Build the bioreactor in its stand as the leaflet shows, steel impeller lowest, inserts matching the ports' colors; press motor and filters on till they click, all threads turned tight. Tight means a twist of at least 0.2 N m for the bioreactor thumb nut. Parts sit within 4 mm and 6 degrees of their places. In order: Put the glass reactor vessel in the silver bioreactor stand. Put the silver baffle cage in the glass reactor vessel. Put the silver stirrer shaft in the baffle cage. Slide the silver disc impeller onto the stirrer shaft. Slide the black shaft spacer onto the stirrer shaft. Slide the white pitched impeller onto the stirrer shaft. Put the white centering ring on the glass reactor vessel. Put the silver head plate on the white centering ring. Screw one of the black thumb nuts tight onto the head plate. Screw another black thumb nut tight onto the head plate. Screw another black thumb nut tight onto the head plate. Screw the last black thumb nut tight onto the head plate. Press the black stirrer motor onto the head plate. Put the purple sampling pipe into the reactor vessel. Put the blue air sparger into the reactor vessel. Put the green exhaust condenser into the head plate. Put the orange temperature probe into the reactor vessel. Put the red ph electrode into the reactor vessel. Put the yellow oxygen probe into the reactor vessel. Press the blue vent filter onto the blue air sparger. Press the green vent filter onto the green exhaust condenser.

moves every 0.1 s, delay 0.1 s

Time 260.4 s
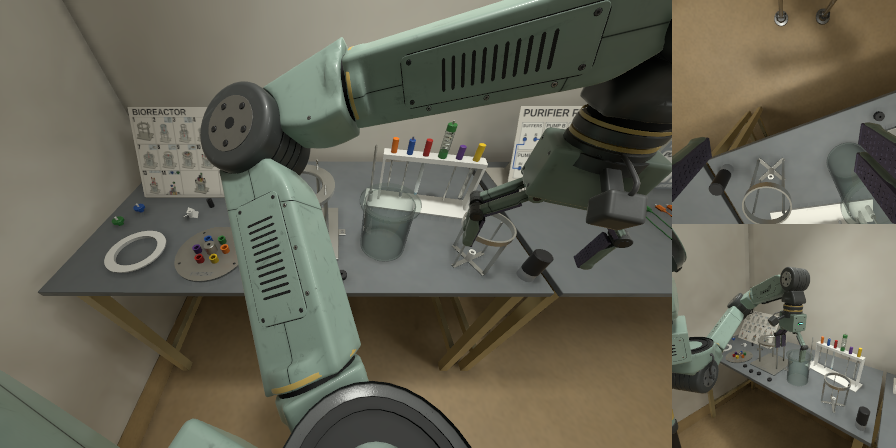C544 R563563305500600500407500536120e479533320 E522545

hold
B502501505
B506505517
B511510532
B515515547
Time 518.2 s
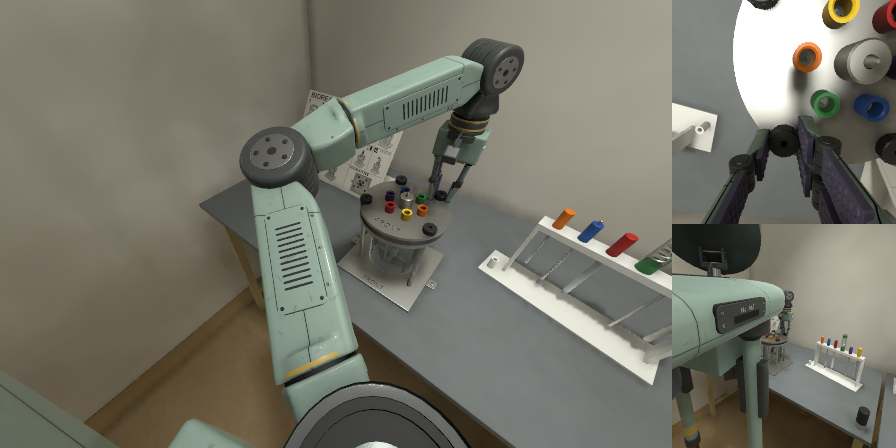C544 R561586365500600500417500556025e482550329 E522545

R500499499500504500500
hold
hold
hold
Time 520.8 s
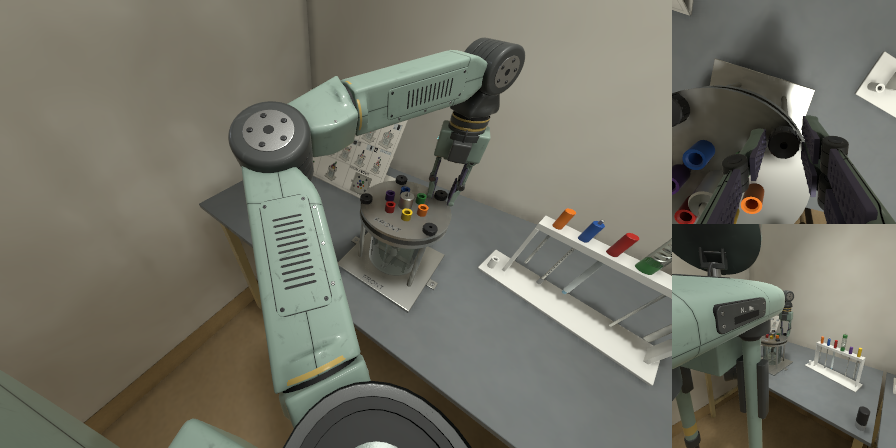C544 R561585365500600500596500473033e482540325 E522545

R500500500500444500500
R500501500500445500500e501501501
R500500500500444500500e500502501
R500500500500444500500e501499500
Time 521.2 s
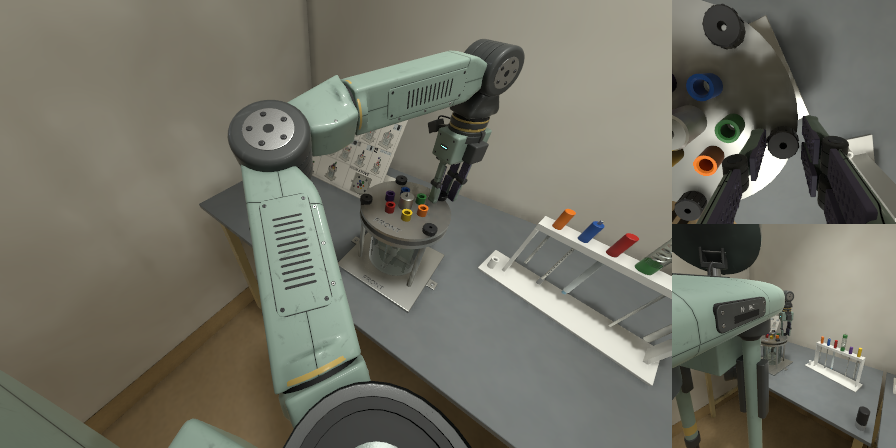C544 R561586365500600500585500553033e482540325 E522545

R500500500500445500500e500501500
R500500500500448500482
R500500500500467500500
R500499500500486500500
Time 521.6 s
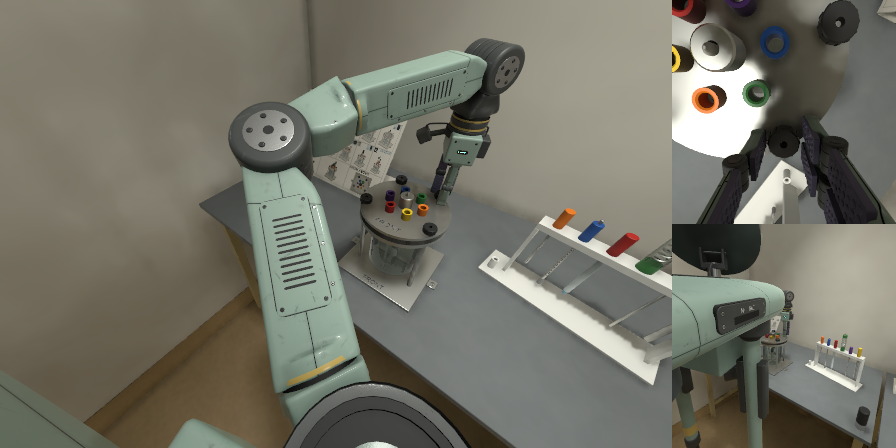C544 R561586365500600500519500598032e482539324 E522545

R500500501500496500500
hold
hold
R500500501500524500500e499510505
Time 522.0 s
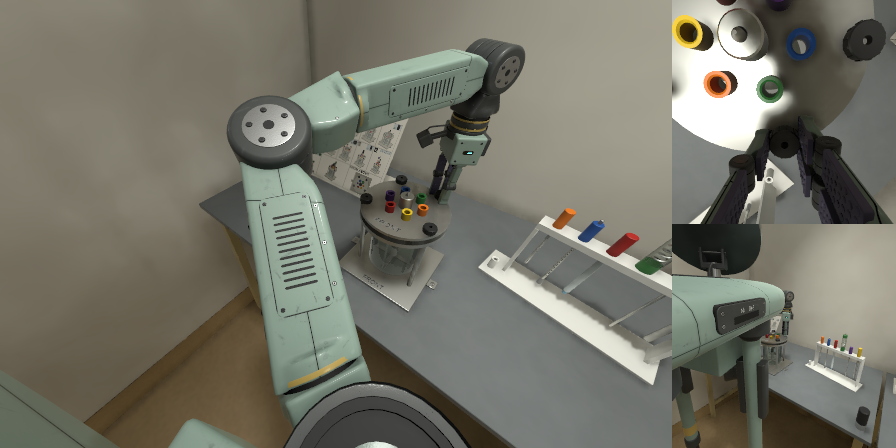C544 R561586365500600500505500600025e482538324 E522545

R500500501500547500500
R500499501500555500500
R500499501500556500500
R500499501500556499500
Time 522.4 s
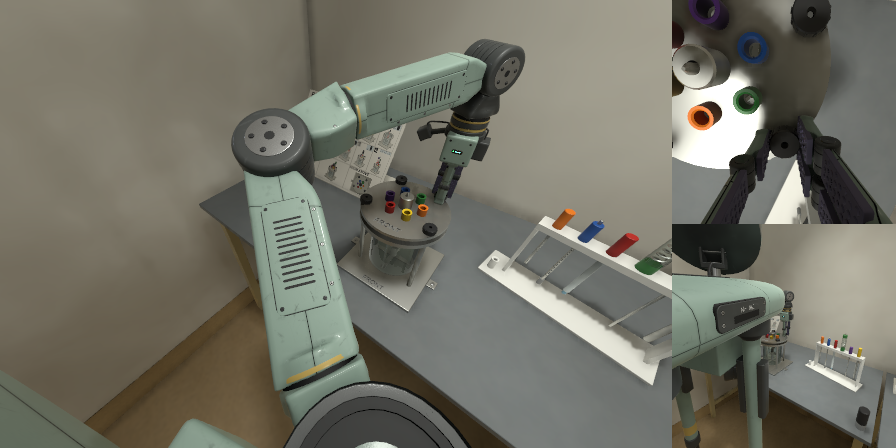C544 R561586365499600500557500582024e482543326 E522545

R501499501500557499500
R501500501500557500500
R501500501500557500500
R501499501500557500500e500501500
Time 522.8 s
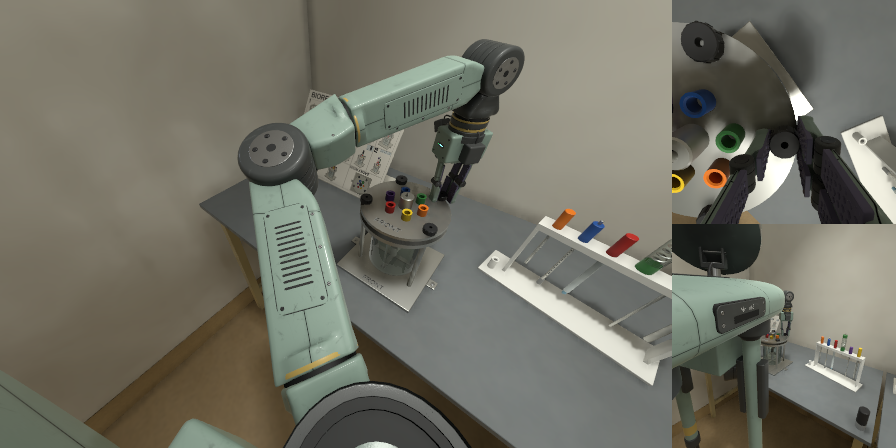C544 R561586365500600500599500514024e482548328 E522545

R501499501500556500500
R501499501500557500500e500504501
R501499500500557500500e500498499
R501500500500556500500
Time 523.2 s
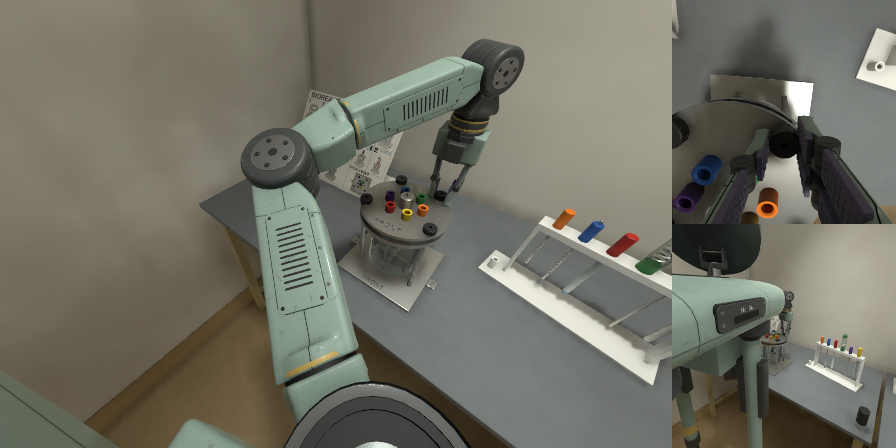C544 R561586365500600500576500435024e483550329 E522545

R501500500500556500500e500503501
R501499500500557500500e500497499
R501499500500556500500
R501499500500556500500e500498499
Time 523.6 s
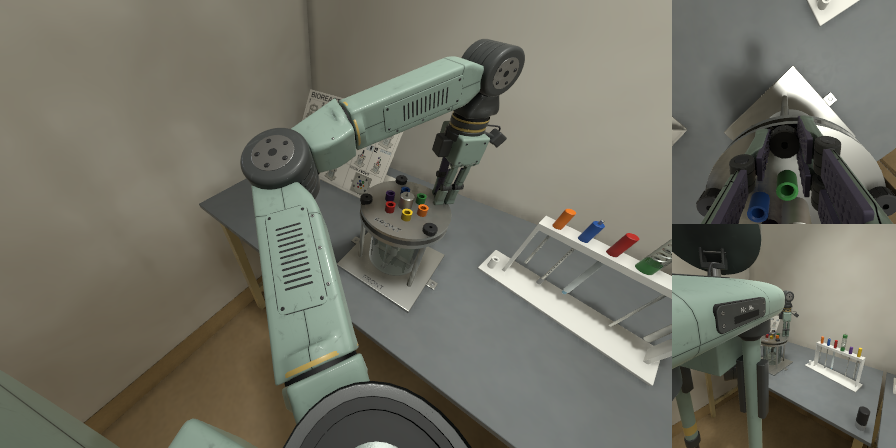C544 R561586365500600500503500400024e482549329 E522545

R501499500499557500500e501496499
R500500500499555500500
R500499500500556500500e500500500
R500499500500556500500e500496499
